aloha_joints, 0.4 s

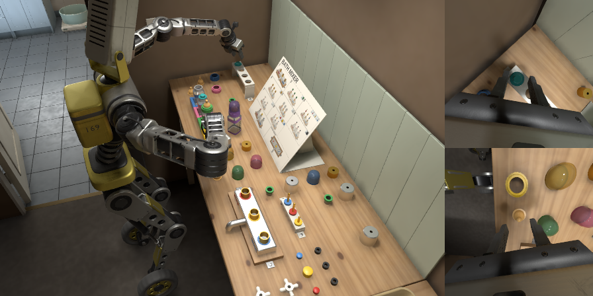R joints 108 61 -124 133 -96 71 -30, 313 -226 76, 0 0 -100, 98 18 0, 46. L joints 98 28 -121 40 98 -55 -140, 695 371 136, 44 21 -88, 43 -90 0, 40. Torso joints 409. Base. Camera -34 -1116 1076, 28 66 -69, 91 -41 -3
[1.705, 0.485, -2.118, 0.690, 1.706, -0.955, -2.440, 0.37, 1.886, 1.070, -2.168, 2.322, -1.676, 1.233, -0.524, 0.42, 0.409, 0.000, 0.000, 0.000]

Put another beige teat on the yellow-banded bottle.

[1.704, 0.485, -2.118, 0.690, 1.706, -0.955, -2.440, 0.37, 1.874, 1.070, -2.176, 2.320, -1.693, 1.225, -0.521, 0.42, 0.409, 0.000, 0.000, 0.000]
